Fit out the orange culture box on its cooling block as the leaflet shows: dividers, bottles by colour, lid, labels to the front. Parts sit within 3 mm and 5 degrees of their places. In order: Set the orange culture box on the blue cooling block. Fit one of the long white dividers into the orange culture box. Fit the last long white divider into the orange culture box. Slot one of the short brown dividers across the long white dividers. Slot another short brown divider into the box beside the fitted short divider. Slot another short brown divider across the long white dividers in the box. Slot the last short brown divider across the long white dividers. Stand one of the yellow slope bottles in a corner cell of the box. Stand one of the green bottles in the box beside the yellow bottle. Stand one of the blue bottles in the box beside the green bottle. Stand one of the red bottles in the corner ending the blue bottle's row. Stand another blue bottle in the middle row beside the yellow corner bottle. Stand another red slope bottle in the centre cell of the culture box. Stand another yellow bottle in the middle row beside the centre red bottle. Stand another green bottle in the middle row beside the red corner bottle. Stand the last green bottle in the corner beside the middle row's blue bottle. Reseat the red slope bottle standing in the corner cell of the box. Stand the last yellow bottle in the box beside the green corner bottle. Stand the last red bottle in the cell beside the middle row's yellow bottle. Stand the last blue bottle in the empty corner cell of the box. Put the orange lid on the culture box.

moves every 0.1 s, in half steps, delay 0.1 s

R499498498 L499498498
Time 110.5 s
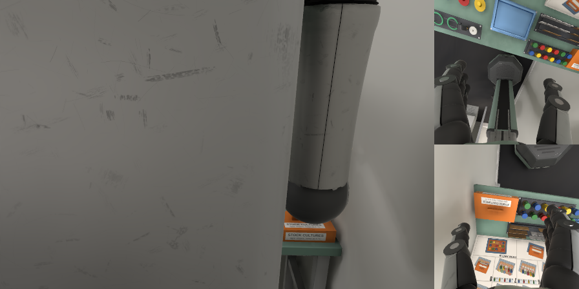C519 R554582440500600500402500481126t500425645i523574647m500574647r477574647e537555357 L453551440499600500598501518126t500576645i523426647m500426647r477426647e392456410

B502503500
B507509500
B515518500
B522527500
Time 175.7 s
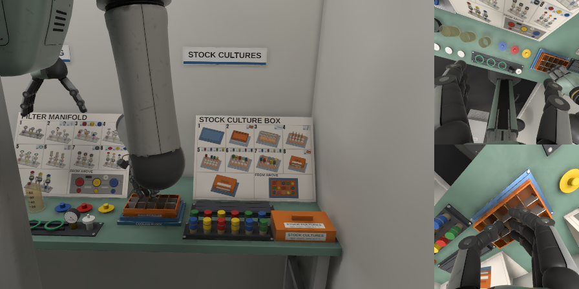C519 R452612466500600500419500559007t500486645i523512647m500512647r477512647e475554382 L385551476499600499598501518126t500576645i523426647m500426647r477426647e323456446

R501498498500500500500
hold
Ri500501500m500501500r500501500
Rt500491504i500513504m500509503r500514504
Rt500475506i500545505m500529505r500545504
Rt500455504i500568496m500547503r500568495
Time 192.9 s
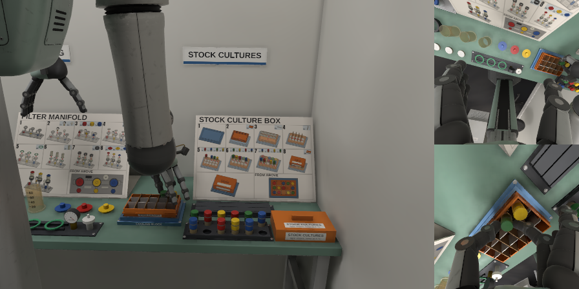C519 R460617480501600497569498428018t500482645i523589640m500518646r477588639e469554397 L385551476499600500598501518126t500576645i523426647m500426647r477426647e323455446

Rt500502499m500497499r500501499
R501498498500498500500t500501500i500499500m500499500r500498501
R501498498500496500500t500499500i500498501m500501500r500498501
hold
Rt500499500m500501500
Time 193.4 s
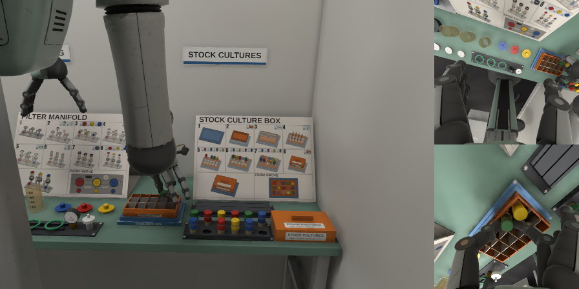C519 R460617480501600497570497428020t500481645i523589639m500519646r477589639e469554397 L385551476499600499598501518126t500576645i523426647m500426647r477426647e323456446

Rt500498500m500501500
R499496498
R499484498
R501472496t500499500i500507496r500506496
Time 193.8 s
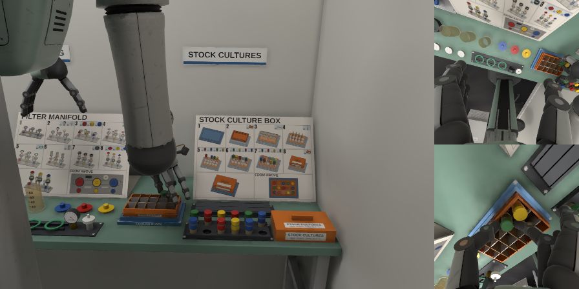C519 R460617480501600497570497429023t500479645i523588640m500520646r477589639e470554397 L385551476499600499598501518126t500576645i523426647m500426647r477426647e323456446

R508468486t500499500i500509494r500509493
R519472470i500511492r500511492
R536482448i500508494r500508494
R550494427502500501500i500506495r500505496
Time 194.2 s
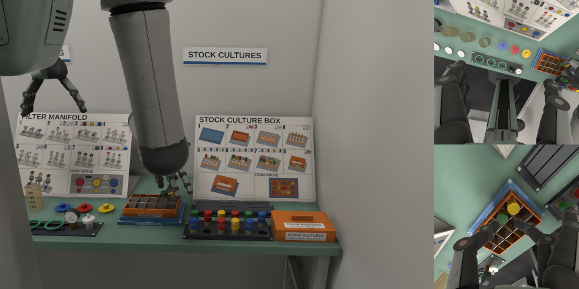C519 R462611477501600497570497429024t500478645i523596635m500520647r477596634e477554395 L385551476499600499598501518126t500576645i523426647m500426647r477426647e323455446

R558498415504502501500r500503498
R558498413r500502498
R560498413501500502500i500502498
R557500416501500502500
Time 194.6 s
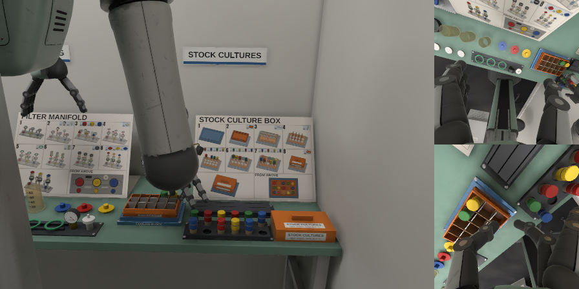C519 R474611460500600499569500428024t500478645i523601631m500520647r477602630e481553377 L385551476499600500598501518126t500576645i523426647m500426647r477426647e323455446

R546506432
R533512451
R518526472
R508536488
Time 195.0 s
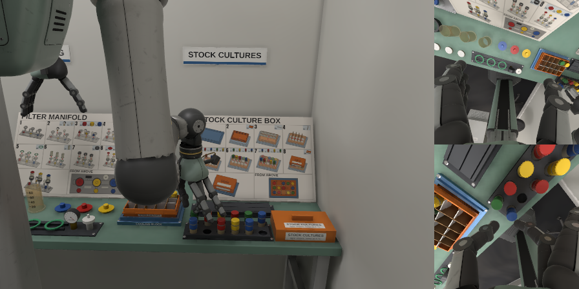C519 R485612445498600500569501428024t500478645i523601631m500520647r477602629e474551363 L385551476499600499598501518126t500576645i523426647m500426647r477426647e324456446

R499536496
R499528498
R499516498
R501504498
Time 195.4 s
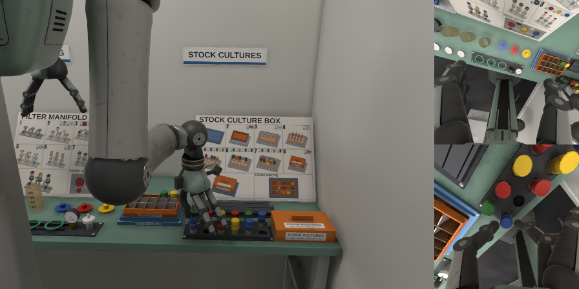C519 R485619444498600500569501428024t500478645i523601631m500520647r477602629e462552364 L385552477499600499598501518126t500576645i523426647m500426647r477426647e324456446

hold
hold
R498498499500502500500t500502500i500502498m500498500
R498498499500504500500t500505500m500495500
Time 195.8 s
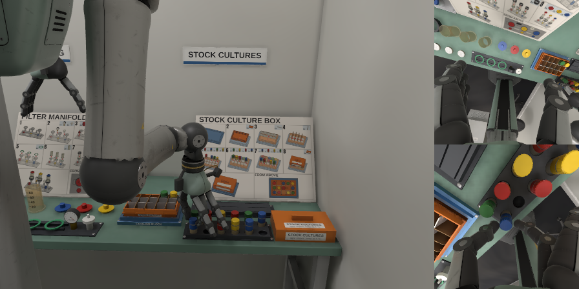C519 R486620444499600500569501428024t500478645i523601631m500520647r477602629e461552365 L385551476499600500598501518126t500576645i523426647m500426647r477426647e324456446

hold
R501496498t500505500m500495500
R501486498t500502499i500502498m500496499r500500501
R501470498t500505497i500499500m500491496r500497503
